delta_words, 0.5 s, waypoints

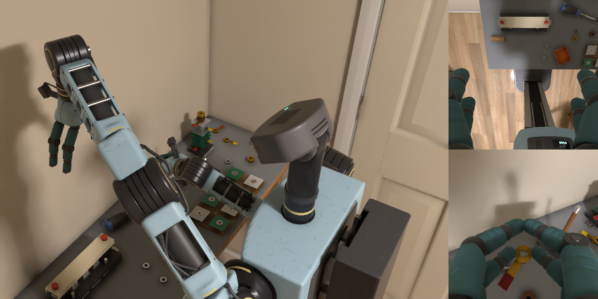R -147 1147 1299, -49 50 71, 82 0 57, 0, tips 19 -6 130, 19 7 130, -19 17 131, -19 -17 131. L -274 788 941, 0 100 0, 51 0 86, 112, tips 19 66 131, 19 -66 131, -19 -66 131, -19 66 131. Base. Camera 1302, 2 64 77, 100 -3 0

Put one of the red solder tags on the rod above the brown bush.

R right 34 up 39 away 69 cw 32t500502499i500497499m500494498r500506498 L right 0 B500500500
